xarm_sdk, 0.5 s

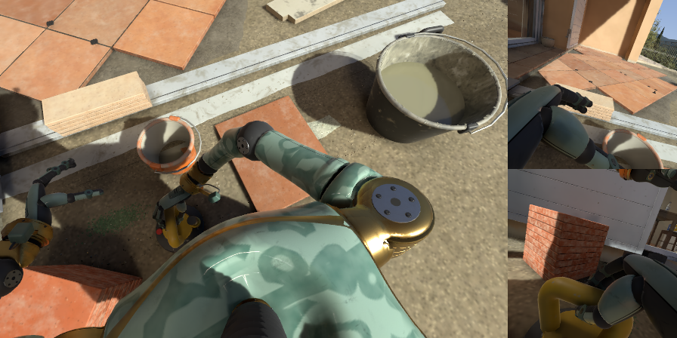R 277 141 108, -49 41 -77, 23 91 34, 21, tips 11 25 104, 18 59 105, 4 58 105. L 397 230 292, 36 -79 -49, -91 -40 -2, 81, tips 13 10 103, 18 -89 104, 3 -89 105. Camera 104 -22 739, 32 -16 -93, -44 -90 1
right.set_servo_cartesian([277.2, 141.0, 108.1, 156.4, -32.9, 179.2])
right.set_gripper_position(224)
right.move_thumb(11.2, 24.7, 104.1)
right.move_index(18.0, 59.0, 105.2)
right.move_middle(3.7, 58.1, 105.1)
left.set_servo_cartesian([396.7, 229.9, 291.9, -178.0, -60.7, -67.9])
left.set_gripper_position(850)
left.move_thumb(12.7, 10.2, 103.3)
left.move_index(17.8, -89.0, 104.3)
left.move_middle(3.4, -89.4, 105.3)

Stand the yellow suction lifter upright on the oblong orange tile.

right.set_servo_cartesian([303.7, 44.0, 147.9, 156.0, -33.0, 168.0])
right.set_gripper_position(63)
right.move_thumb(17.5, 51.8, 92.2)
right.move_index(16.8, 40.0, 99.2)
right.move_middle(3.6, 50.0, 101.9)
left.set_servo_cartesian([396.6, 229.8, 292.0, -177.8, -60.6, -68.1])
